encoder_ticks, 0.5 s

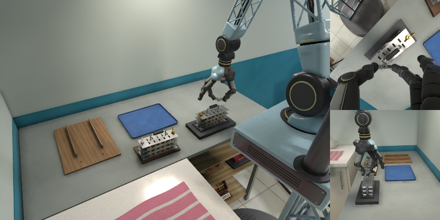R joints 15 24 5 135 -5 21 -44, 496 -74 996, -1 1 -100, 78 63 0, 33, tips 0 -30 176, 30 95 176, 0 27 178, -30 94 176. Torso joints 609. Base. Camera -162 745 1590, 67 -49 -56, -58 -82 1
2214,2319,2110,3589,1987,2291,1553,33,0,-30,176,30,95,176,0,27,178,-30,94,176,609,0,0,2048

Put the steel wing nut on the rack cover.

2274,2342,2110,3591,1960,2266,1481,18,0,-23,174,30,94,177,0,16,175,-30,94,176,609,0,0,2048
